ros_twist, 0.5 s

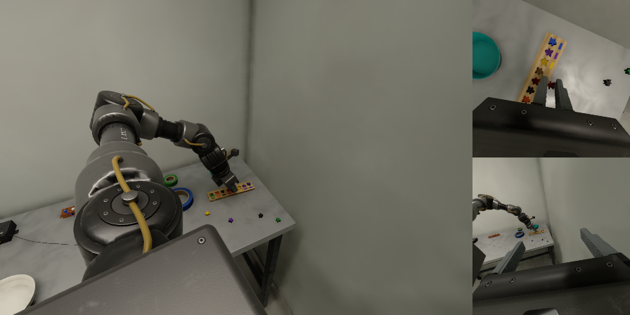R 421 -74 446, 28 94 -20, 96 -27 9, 110. L 403 620 50, 39 3 -92, 6 -100 0, 15. Camera 94 75 674, 41 69 -60, 86 -51 0

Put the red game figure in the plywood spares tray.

right_twist: {linear: {x: 0.000, y: 0.000, z: 0.000}, angular: {x: 0.00, y: 0.00, z: 0.00}}
right_gripper: {position: 0.110}
left_twist: {linear: {x: -0.006, y: 0.058, z: -0.028}, angular: {x: 0.00, y: -0.01, z: -0.40}}
left_gripper: {position: 0.014}
